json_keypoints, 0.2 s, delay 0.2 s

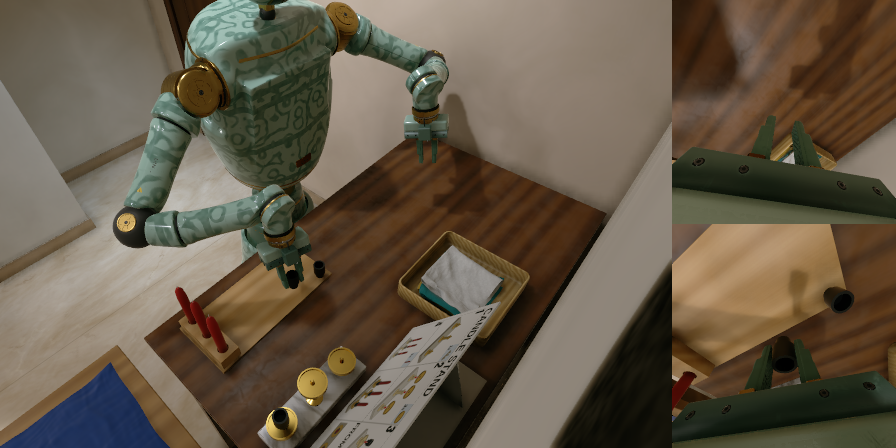R 401 -289 88, 21 -6 -98, 28 96 0, 29. L 437 206 179, 20 1 -98, 87 46 18, 24. Base. Camera 897 -651 897, -48 50 -72, 74 67 -2
{"right": {"points": [376.7, -282.2, 205.1, 394.4, -312.4, 87.7, 408.3, -265.6, 87.9]}, "left": {"points": [414.0, 204.7, 297.2, 456.7, 215.8, 183.4, 418.2, 195.4, 175.6]}, "base": [0.0, 0.0, 0.000]}

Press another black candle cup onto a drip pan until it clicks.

{"right": {"points": [442.1, -305.6, 235.7, 464.3, -320.5, 118.3, 468.7, -301.0, 118.4]}, "left": {"points": [414.3, 204.7, 297.0, 456.9, 215.8, 183.2, 418.4, 195.4, 175.4]}}
